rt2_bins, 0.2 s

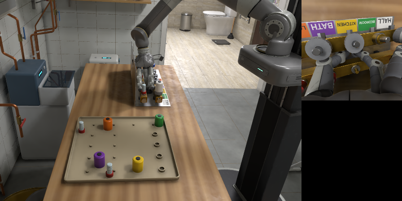R 480 -362 33, -11 28 -95, 34 91 23, 12, tips 0 -18 175, 30 124 157, 0 17 178, -30 124 157. Base. Camera 891 944 677, -28 -84 -47, -96 28 6

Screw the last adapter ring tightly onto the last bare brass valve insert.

0 126 127 129 125 129 131 232 128 127 128 128 128 128 128 128 128 128 128 128 128 128 128
